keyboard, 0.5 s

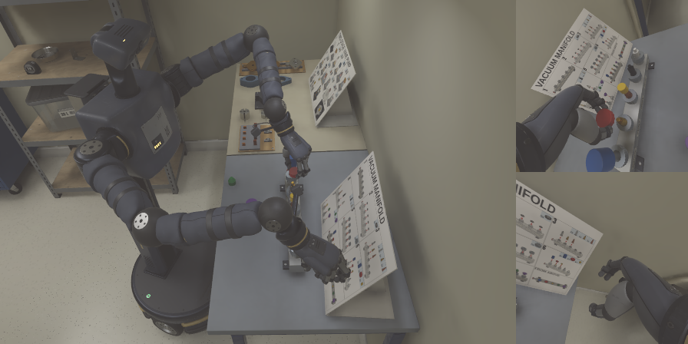R 100 799 477, 0 100 0, 95 0 -33, 58, tips 15 11 124, 24 83 125, 6 84 125, -10 40 66, -21 39 60. L 65 886 912, 0 100 0, -66 0 76, 31, tips 15 -22 124, 24 -68 125, 6 -69 126, -10 -43 56, -22 -42 51. Base. Camera 1062, -5 69 72, 100 7 0

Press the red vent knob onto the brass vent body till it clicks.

L> a7 f16 s6 x15 thumb 0 2 1 index 0 -1 1 middle 0 -2 1
